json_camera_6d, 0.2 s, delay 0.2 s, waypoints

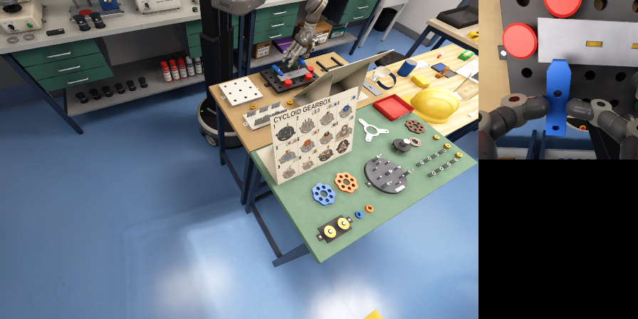R 365 -609 1208, -4 53 84, -90 35 -27, 18, tips 0 -22 159, 30 96 176, 0 19 160, -30 94 177. Base. Camera 1588, 4 -54 -84
{"arm": {"position": [0.365, -0.609, 1.208], "rotation": [0.442, 0.768, -0.465, -0.896, 0.354, -0.267], "gripper": 0.018, "thumb": [0.000, -0.022, 0.159], "index": [0.030, 0.096, 0.176], "middle": [0.000, 0.019, 0.160], "ring": [-0.030, 0.094, 0.177]}, "base": [0.000, 0.000, 0.000]}

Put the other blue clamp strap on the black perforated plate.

{"arm": {"position": [0.365, -0.608, 1.209], "rotation": [0.444, 0.767, -0.463, -0.895, 0.357, -0.267], "gripper": 0.004, "thumb": [0.000, -0.008, 0.151], "index": [0.030, 0.095, 0.176], "middle": [0.000, -0.002, 0.148], "ring": [-0.030, 0.094, 0.177]}, "base": [0.000, 0.000, 0.000]}
